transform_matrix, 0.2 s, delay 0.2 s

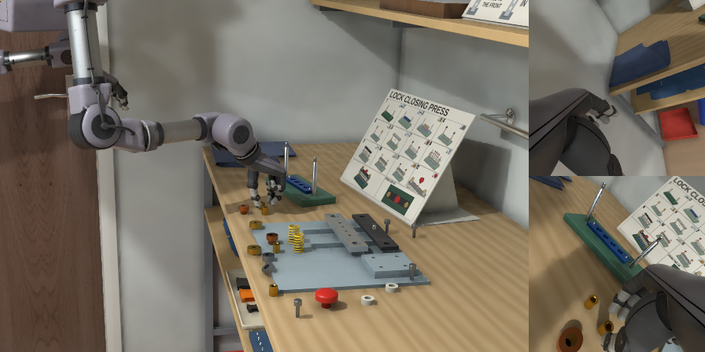R 439 -338 37, 3 0 -100, 100 8 3, 25, tips 15 27 124, 22 67 125, 5 66 126, -11 40 66, -27 37 60. L 320 340 175, 0 0 -100, -100 0 0, 96, tips 15 12 123, 26 -105 124, 5 -106 125, -16 -106 122, -40 -102 103. Base. Camera -569 -1768 589, 55 79 -27, 82 -57 1
right matrix: -0.082 0.996 0.031 0.439 0.997 0.082 -0.001 -0.338 -0.003 0.030 -1.000 0.037; gripper: 0.025; thumb: 0.015 0.027 0.124; index: 0.022 0.067 0.125; middle: 0.005 0.066 0.126; ring: -0.011 0.040 0.066; little: -0.027 0.037 0.060
left matrix: 0.000 -1.000 0.001 0.320 -1.000 0.000 0.001 0.340 -0.001 -0.001 -1.000 0.175; gripper: 0.096; thumb: 0.015 0.012 0.123; index: 0.026 -0.105 0.124; middle: 0.005 -0.106 0.125; ring: -0.016 -0.106 0.122; little: -0.040 -0.102 0.103
base: 0.000 0.000 0.000

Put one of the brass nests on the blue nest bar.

right matrix: -0.080 0.996 0.031 0.439 0.997 0.080 -0.001 -0.338 -0.004 0.031 -1.000 0.024; gripper: 0.013; thumb: 0.015 0.032 0.124; index: 0.022 0.061 0.125; middle: 0.005 0.059 0.126; ring: -0.012 0.040 0.066
